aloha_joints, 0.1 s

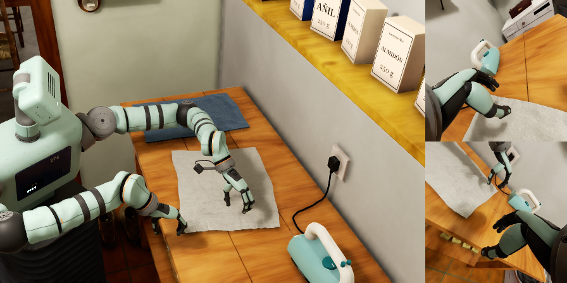R joints 115 33 -78 88 99 -68 58, 548 111 954, 0 0 -100, 69 73 0, 46, tips 13 10 105, 18 69 105, 4 68 105. L joints 61 78 -29 103 86 -78 68, 623 326 943, 14 -14 -98, -99 -8 -13, 46, tips 13 -10 104, 17 -69 105, 3 -69 105. Torso joints 143. Camera 1198 -520 1924, -50 63 -59, 76 64 4
[1.064, 1.362, -0.510, 1.799, 1.496, -1.355, 1.195, 0.57, 0.013, -0.010, 0.104, 0.017, -0.069, 0.105, 0.003, -0.069, 0.105, 2.014, 0.575, -1.369, 1.536, 1.735, -1.189, 1.017, 0.57, 0.013, 0.010, 0.105, 0.018, 0.069, 0.105, 0.004, 0.068, 0.105, 0.143]

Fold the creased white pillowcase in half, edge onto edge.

[1.118, 1.314, -0.550, 1.693, 1.438, -1.412, 1.300, 0.58, 0.013, -0.010, 0.104, 0.017, -0.069, 0.105, 0.003, -0.069, 0.105, 2.022, 0.530, -1.373, 1.503, 1.727, -1.189, 1.032, 0.56, 0.013, 0.010, 0.105, 0.018, 0.068, 0.105, 0.004, 0.068, 0.105, 0.143]
